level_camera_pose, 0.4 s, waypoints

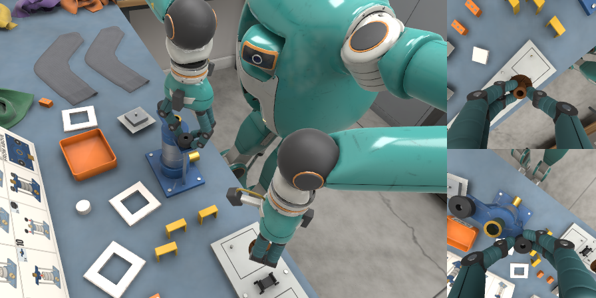R -18 457 433, 1 100 1, 92 0 -39, 18, tips 0 -18 144, 12 10 144, -12 23 147. L 133 504 233, 0 100 0, 30 0 95, 12, tips 0 15 145, 12 -14 146, -12 -14 146. Base. Camera 629, 9 75 66, 99 -12 0
R496614358501600501592500461018t500500500i500500500m500500500 L533626308500600500530500595012t500500500i500500500m500500500 B500500500

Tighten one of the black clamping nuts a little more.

R495608357500600500591500460022t500497500i500503500m500502499 L522622316500600501527499596000t500486494i500512495m500511496
